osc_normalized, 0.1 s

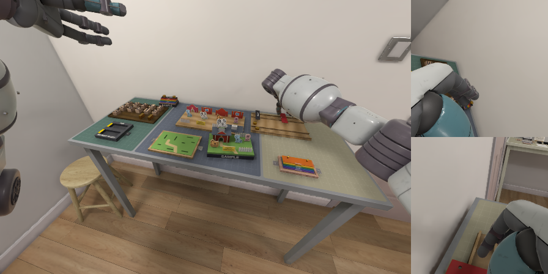R 1040 -321 48, 42 -5 -91, -13 -99 0, 23, tips 22 28 153, 22 88 155, 9 54 93. L 657 300 446, 76 -62 -21, -54 -77 33, 119, tips 21 14 152, 30 -130 154, 6 -130 154. Base. Camera 250 12 454, 78 11 -62, 14 -99 0

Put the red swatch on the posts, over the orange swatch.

[-0.007, 0.003, -0.039, 0.000, 0.000, -0.015, 0.65, 0.000, -0.019, 0.006, -0.006, 0.023, 0.006, 0.000, 0.006, 0.006, 0.000, 0.000, 0.000, 0.000, 0.000, 0.000, -1.00, 0.000, 0.000, 0.000, 0.000, 0.000, 0.000, 0.000, 0.000, 0.000, 0.000, 0.000, 0.000]
